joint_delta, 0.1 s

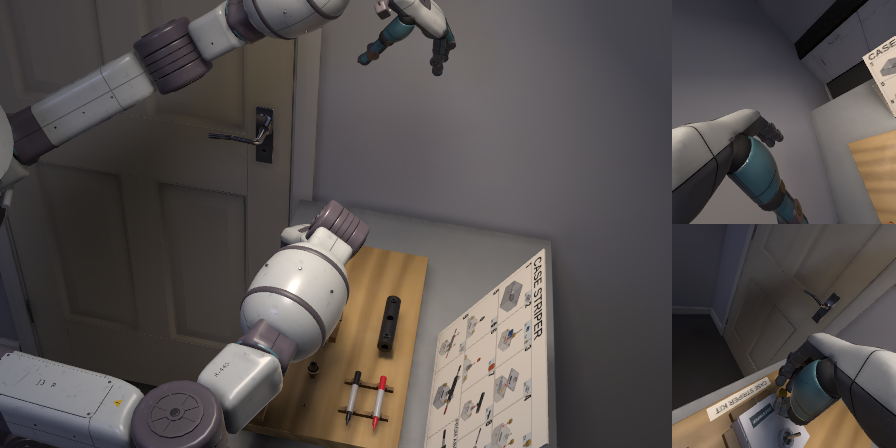R joints 130 34 -88 91 122 -66 -48, 733 23 100, 0 4 -100, -19 98 4, 18, tips 21 39 153, 33 77 155, 9 77 155. L joints 150 12 -67 38 53 -105 9, 939 194 478, -16 34 -93, -99 -4 15, 119, tips 21 14 152, 30 -130 154, 6 -130 154. Torso joints 294. Base. Camera 548 -1090 1157, 17 76 -63, 98 -17 6

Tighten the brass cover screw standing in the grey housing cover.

R478428529392567317253500t500500500i500499500m500500500 L500501500501500500500500t500500500 B500500500
